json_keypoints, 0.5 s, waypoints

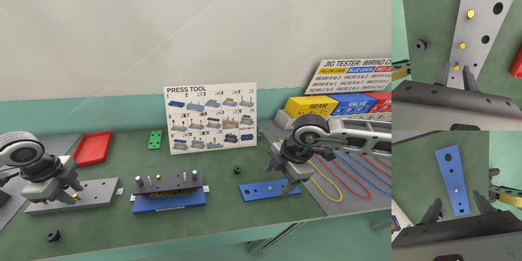R 341 -297 74, 0 0 -100, -100 -3 0, 74. L 367 349 57, 0 0 -100, 100 1 0, 30. Base. Camera 125 -9 476, 78 -8 -62, -10 -99 0
{"right": {"points": [341.2, -297.2, 194.1, 388.3, -295.5, 74.2, 294.4, -298.8, 74.1]}, "left": {"points": [366.1, 348.4, 177.0, 391.8, 348.9, 57.1, 341.4, 348.3, 56.9]}, "base": [0.0, 0.0, 0.000]}

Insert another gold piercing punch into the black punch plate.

{"left": {"points": [366.1, 348.4, 183.1, 376.8, 348.7, 63.1, 356.4, 348.4, 63.0]}, "base": [-0.2, 0.0, 0.000]}
